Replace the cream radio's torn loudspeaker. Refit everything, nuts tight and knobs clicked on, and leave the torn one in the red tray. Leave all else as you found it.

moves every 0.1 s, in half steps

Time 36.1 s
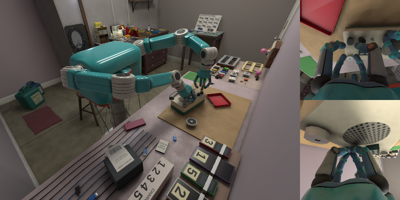C538 R560631418565576510542454578004t500492623i509500623m500509623r491500623e469575370 L578623441500600500487500401032t500523623i523500623m500478623r477500623e551564507

L476494461500496500500
Rt500499501 L487496482
hold
Rt500498501
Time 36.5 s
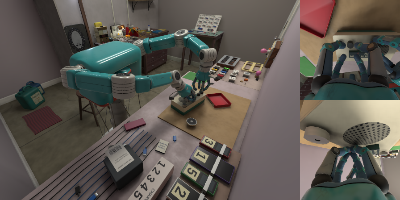C538 R560631418565576510542454578003t500492623i508500623m500509623r491500623e469575370 L573622433500600500490500401032t500523623i523500623m500478623r477500623e550564502

R499502502500500500500 L500498500
hold
hold
hold
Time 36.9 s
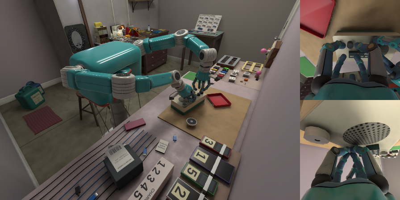C538 R560631418565575510542454578004t500492623i508500623m500509623r491500623e469575370 L574622433500600500490500401032t500523623i523500623m500478623r477500623e550564502

hold
Rt500497501
L499496502
hold
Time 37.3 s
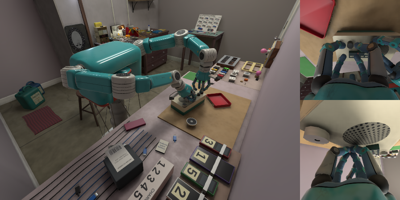C538 R560631418565575510542454578004t500492623i508500623m500509623r491500623e469575370 L574622433500600500490500401032t500523623i523500623m500478623r477500623e550564502

R498502500
L498496500
Ri501500500
L498498500
Rt500497502 L498506500
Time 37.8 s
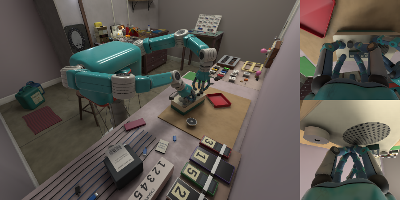C538 R560631418565575510542454578004t500492623i509500623m500509623r491500623e469576370 L573621433500600500490500401032t500523623i523500623m500478623r477500623e550563502

L498518500
L498530500
L498534500
L498528500
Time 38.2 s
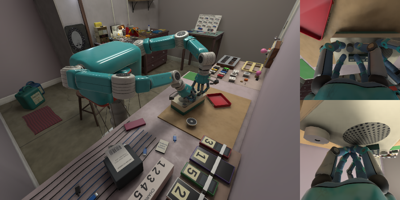C538 R560631418565575510542453578004t500492623i509500623m500509623r491500623e469575370 L573628433500600500490500401032t500523623i523500623m500478623r477500623e550566502

Rt500496502 L498516500
L498506500
hold
L500498500
hold
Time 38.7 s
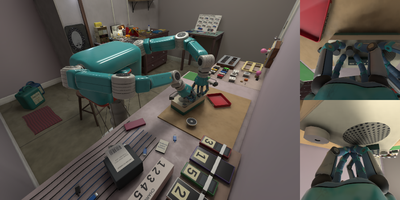C538 R560631418565575510542453578004t500492623i509500623m500509623r491500623e469575370 L573630433500600500490500401032t500523623i523500623m500478623r477500623e551568502

Lt500496500i496500500m500503500r504500500
R498506500t500495502i500500501 Lt500488500i488500500m500511500r512500500
R498512500 L498496500
R498516500 Lt500495498i492500497m500507498r507500497
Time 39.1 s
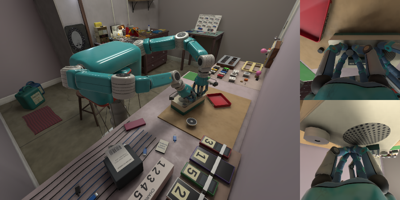C538 R560631418565575510541453578003t500492622i508500623m500509623r491500623e469576370 L573630433500600500490500401016t500515624i516500624m500485624r486500624e551568502

R499518502 Lt500486491i478500486m500520488r520500487
R499520502 Lt500478484i468500475m500530477r529500477
R499522502t500494503 L500494500i468500476r528500480
R499524502 L500490500m500528479
Rt500493504i503500501 L500486500t500478485i466500474m500529478r528500479
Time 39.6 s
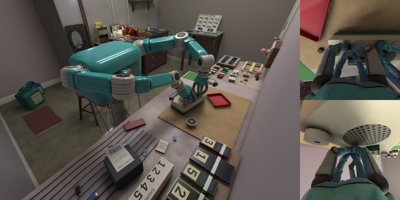C538 R560631418566575510541453578003t500493622i507500623m500509623r491500623e469576370 L573630433500600500490500401013t500514622i515500623m500487621r488500621e551568502

L500482500t500475482i463500469m500532474r531500475
Rt500492504i504500501 L500478500500500500500t500473479i461500464m500535469r534500470
Ri504500502 L500484500t500474480i462500466m500534471r533500472
Rt500491504i505500502 L502494501t500478485i467500474m501527480r526500481
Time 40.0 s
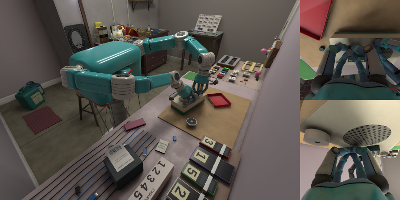C538 R560631418566575510541453578002t500493622i507500622m500509623r491500623e469576370 L573627433500600500490500401012t500514622i515500623m500488621r489500621e550566502

Rt500490505 L502496501t500479486i468501476m501525482r524501483
Ri506500503 Li468501476m501525482r525501483
Rt500489505 Li468501476m501525482r525501483
Rt500488505i507500503
Li468501476m501525482r525501482
Ri508500504 Li468501476m502525482r525501483
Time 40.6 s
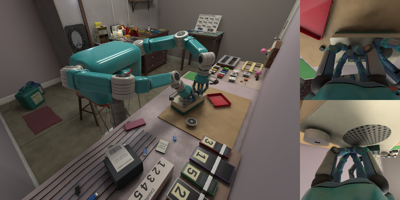C538 R560631418566575510541453578003t500493622i507500622m500509623r491500623e469576370 L573627433500600500490500401012t500514622i515500623m500488621r489500621e550566502

Rt500487506 L502500500i468501475m502525482r525501482
Rt500486506i509500505 Li468501475m502525482r525502482
L502500500i468502475m502525482r525502482
L502500500i468502475m502525482r525502482
Rt500485506i510500504 Li468502475m502525482r525502482
Ri511500504 Li468502475m502525482r524502482
L502494501t501479486i468502476m502524483r524502484
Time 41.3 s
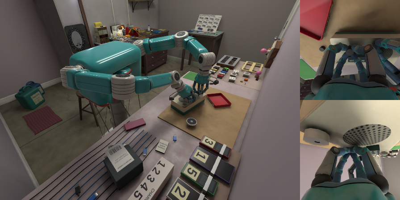C538 R560631418566574510541453578003t500493622i507500622m500509623r491500623e469576370 L573627433500600500490500401012t500514622i515500623m500488621r489500621e550566501

R498520500 L502486501i469502477m503524484r523502485
R498518500t500484506i512500504 L503478514t501479487i469502477m503523484r522503485
R498514500i512500505 L506476534i469502477m503523485r522503485e501478531
R498510500 L512484559t501480487i469503478m503523485r522503486
